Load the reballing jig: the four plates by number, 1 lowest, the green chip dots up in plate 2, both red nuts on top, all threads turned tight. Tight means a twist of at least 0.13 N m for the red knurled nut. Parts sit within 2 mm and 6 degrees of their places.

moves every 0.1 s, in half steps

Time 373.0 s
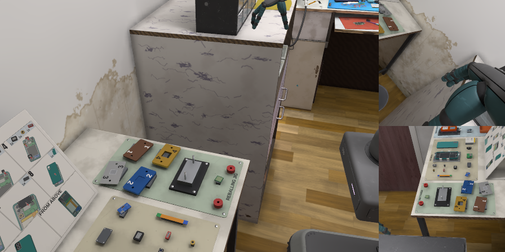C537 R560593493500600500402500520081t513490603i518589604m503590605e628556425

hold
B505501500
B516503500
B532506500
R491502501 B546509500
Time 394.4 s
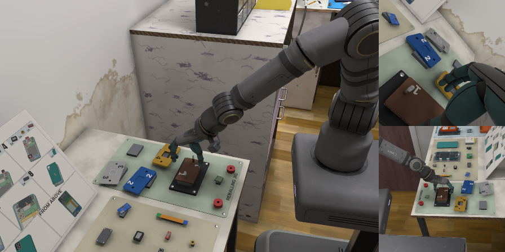C537 R491653407500600500406500534068t512498605i518580606m503579605e580560394

R400478476500510500500i500508499
R389504473500510500500
R390524472500508500500
R403538474500508500500
R418546479500508500500
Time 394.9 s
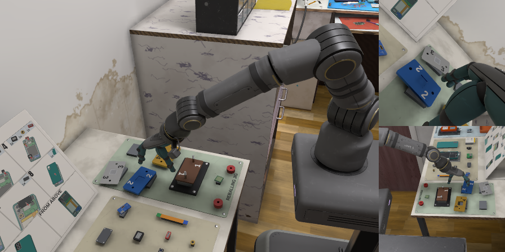C537 R470654401501600500409501540081t512490604i518588605m503588605e564570387

R439542487500510500500
R458532492499508503500
R476518495499506503500
hold
hold
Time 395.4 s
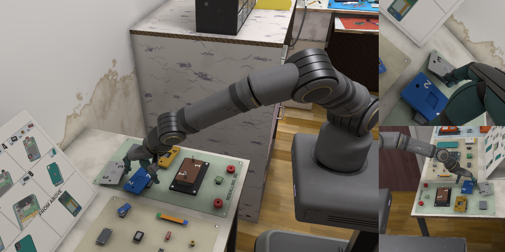C537 R461660398500600500411500545081t512490604i518588605m503588605e556579384

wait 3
R501498502
hold
hold
R502506503
R502516503
R501522502
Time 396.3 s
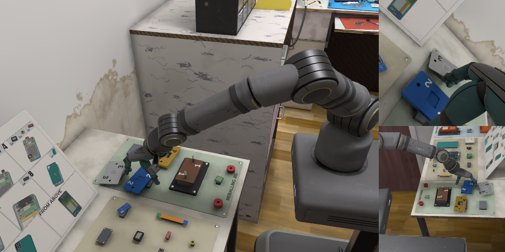C537 R461661399500600500411500545081t512490604i518588605m503588605e556580384

R501520502
R501516502
R501510502
hold
hold
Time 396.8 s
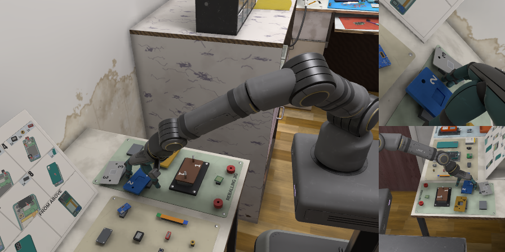C537 R461664399500600500411500545081t512490604i518588605m503588605e555581384

hold
R501500502t500506501i500497501m500497500
Rt500511501i500492501m500491500
Rt500514500i500488500m500488500
Rt500511500i500490500m500488500
Rt500511500i500491499m500488500
Rt500506500i500490500m500493500
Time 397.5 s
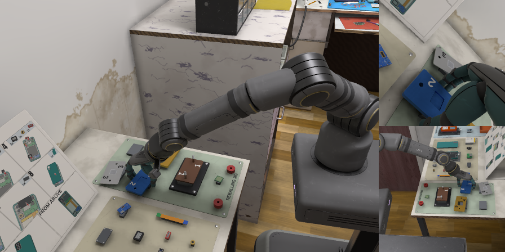C537 R461664399500600500411500545055t513506605i518574605m503574605e555581384

Rt500505500i500495500m500495500
Rt500502500i499500500m500499500
Rt500509500i500497500m500498500
Rt501515498i500492499m500496499
R499498503t501519498i500489499m500494499
